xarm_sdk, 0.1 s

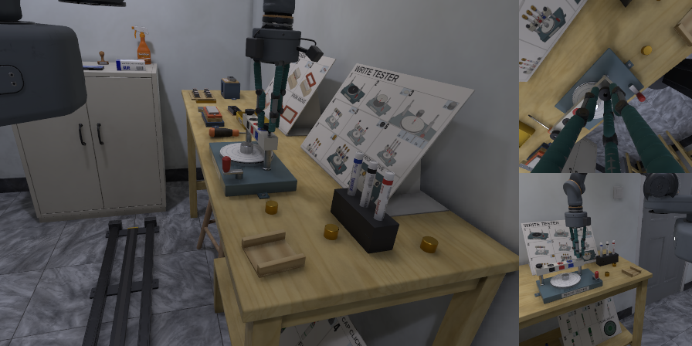R 574 -40 147, 0 0 -100, -66 -75 0, 26. Base. Camera -30 -422 348, 76 50 -42, 58 -82 6
arm.set_servo_cartesian([573.8, -40.1, 146.7, 179.9, 0.3, -41.6])
arm.set_gripper_position(171)
base.move(0.0, 0.0, 0.0)

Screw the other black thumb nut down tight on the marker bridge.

arm.set_servo_cartesian([573.8, -40.1, 145.7, 179.9, 0.2, -41.5])
arm.set_gripper_position(7)
base.move(0.1, 0.1, 0.0)
